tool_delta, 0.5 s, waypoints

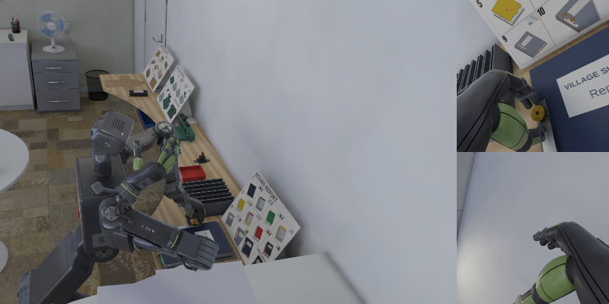R -145 606 1071, 4 -56 83, 90 -34 -27, 96, tips 15 -12 123, 21 106 124, 4 106 125, -13 107 122, -28 104 102. L -19 1268 1545, 1 100 0, -86 1 -52, 34, tips 16 -23 124, 23 -72 125, 6 -71 125, -10 -40 59, -22 -41 53. Base. Camera 2117, 5 50 87, 99 -10 0

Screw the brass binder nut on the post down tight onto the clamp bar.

R500501499 L505501499500499368503t499502501i501499501m500499500r500500506l501503504 B500500500
